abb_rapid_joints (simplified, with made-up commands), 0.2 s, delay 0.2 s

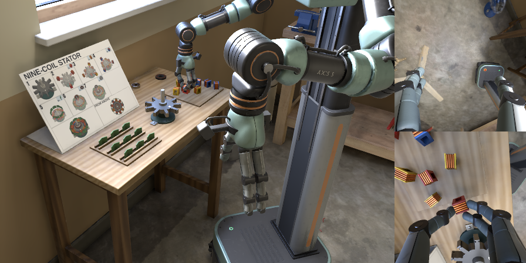R joints -18 29 89 29 -72 -118, 298 -410 78, -1 0 -100, -46 89 1, 15, tips 0 -17 145, 12 20 147, -12 11 144. L joints 18 54 85 53 -105 86, 464 547 376, 0 0 -100, 0 -100 0, 126, tips 0 75 145, 12 -74 147, -12 -74 147. Torso joints 945. Base. Camera 711 1052 835, -26 -80 -54, -96 29 4
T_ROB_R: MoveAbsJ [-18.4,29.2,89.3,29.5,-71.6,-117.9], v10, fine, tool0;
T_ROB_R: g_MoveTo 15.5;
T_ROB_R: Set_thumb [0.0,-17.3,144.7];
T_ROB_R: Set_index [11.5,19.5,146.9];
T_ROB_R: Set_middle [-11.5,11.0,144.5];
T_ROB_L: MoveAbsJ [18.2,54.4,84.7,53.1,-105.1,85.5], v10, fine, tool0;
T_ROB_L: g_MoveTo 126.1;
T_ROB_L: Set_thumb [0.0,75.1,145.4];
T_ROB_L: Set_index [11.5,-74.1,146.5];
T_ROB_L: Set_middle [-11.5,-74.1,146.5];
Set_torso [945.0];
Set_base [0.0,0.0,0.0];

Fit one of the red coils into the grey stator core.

T_ROB_R: MoveAbsJ [5.4,22.2,69.2,23.5,-77.6,-111.1], v500, fine, tool0;
T_ROB_R: g_MoveTo 0.5;
T_ROB_R: Set_thumb [0.0,-11.1,142.7];
T_ROB_R: Set_index [11.5,8.6,143.9];
T_ROB_R: Set_middle [-11.5,10.3,144.2];
T_ROB_L: MoveAbsJ [17.9,54.7,84.9,53.6,-104.9,85.7], v10, fine, tool0;
Set_base [0.0,0.1,0.0];
